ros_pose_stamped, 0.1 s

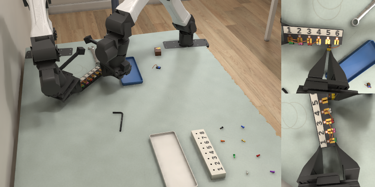R 366 -172 16, -31 25 -92, 62 79 1, 40. L 303 -66 28, -21 -20 -96, -70 72 0, 9. Camera 1439 -38 731, -81 8 -58, 11 99 -2
right_pose: {position: {x: 0.3655, y: -0.1725, z: 0.0160}, orientation: {x: -0.319, y: -0.926, z: -0.068, w: 0.188}}
right_gripper: {position: 0.0396}
left_pose: {position: {x: 0.3031, y: -0.0663, z: 0.0281}, orientation: {x: 0.371, y: -0.917, z: 0.054, w: 0.136}}
left_gripper: {position: 0.0088}

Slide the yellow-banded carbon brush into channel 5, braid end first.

right_pose: {position: {x: 0.3654, y: -0.1724, z: 0.0160}, orientation: {x: -0.317, y: -0.927, z: -0.068, w: 0.188}}
right_gripper: {position: 0.0356}
left_pose: {position: {x: 0.3031, y: -0.0684, z: 0.0282}, orientation: {x: 0.378, y: -0.914, z: 0.055, w: 0.137}}
left_gripper: {position: 0.0042}
